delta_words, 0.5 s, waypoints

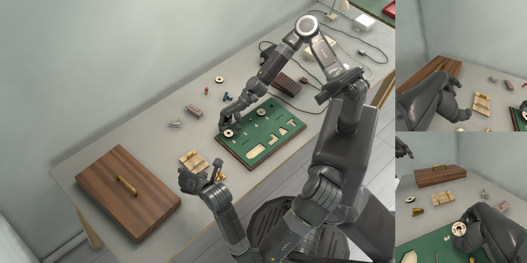R 172 1354 1032, -2 82 -58, -100 0 4, 23, tips 16 20 124, 15 73 125, 6 44 68, -10 41 60, -21 40 54. L 23 1225 753, 15 70 70, 98 0 -21, 38, tips 15 -10 124, 15 -83 125, 7 -44 74, -10 -40 66, -21 -39 60. Base. Camera 1406, 2 80 61, 100 -3 0

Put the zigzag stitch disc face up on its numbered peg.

R right 2 down 7 cw 1 close 15t501504500i500495499m500500500r500499500l500500500 L away 1 tipaway 0t500500500i500499500m499500500r500500499l500500500 B500500500
